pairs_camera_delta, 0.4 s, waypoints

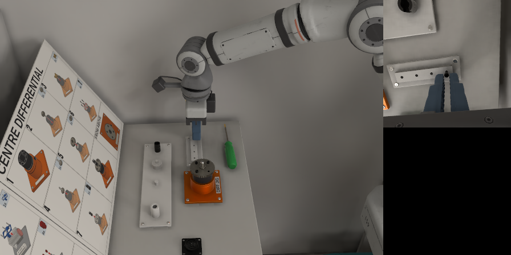R 12 14 1151, 2 76 65, 1 -65 76, 7. Base. Camera 794, -2 -76 -65

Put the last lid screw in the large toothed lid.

position x=+0 y=-4 z=-3 grip=-7 | base forward=+0 left=+0 turn_left=+0.0
